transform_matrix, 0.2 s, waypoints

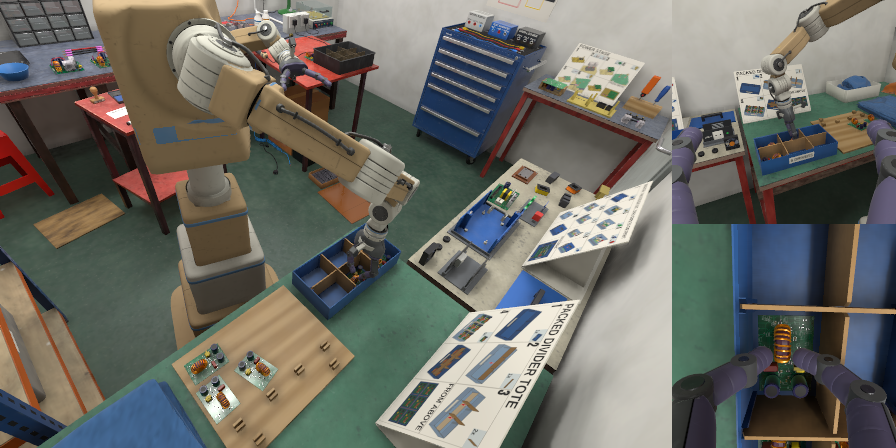R 324 -384 56, -18 -5 -98, -31 95 1, 15, tips 0 -17 146, 0 15 146. L 348 106 386, 0 -100 -7, -100 0 -1, 126, tips 0 75 146, 0 -74 147. Base. Camera -58 -823 812, 38 59 -71, 89 -43 12
right matrix: -0.935 -0.307 -0.179 0.324 -0.304 0.952 -0.048 -0.384 0.185 0.009 -0.983 0.056; gripper: 0.015; thumb: 0.000 -0.017 0.146; index: 0.000 0.015 0.146
left matrix: -0.009 -1.000 -0.003 0.348 -0.070 0.003 -0.998 0.106 0.997 -0.008 -0.070 0.386; gripper: 0.126; thumb: 0.000 0.075 0.146; index: 0.000 -0.074 0.147
base: 0.000 0.000 0.000

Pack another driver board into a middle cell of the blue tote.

right matrix: -0.935 -0.307 -0.179 0.324 -0.304 0.952 -0.048 -0.384 0.185 0.010 -0.983 0.056; gripper: 0.022; thumb: 0.000 -0.020 0.145; index: 0.000 0.020 0.146
left matrix: -0.010 -1.000 -0.002 0.348 -0.070 0.003 -0.998 0.106 0.998 -0.009 -0.070 0.386
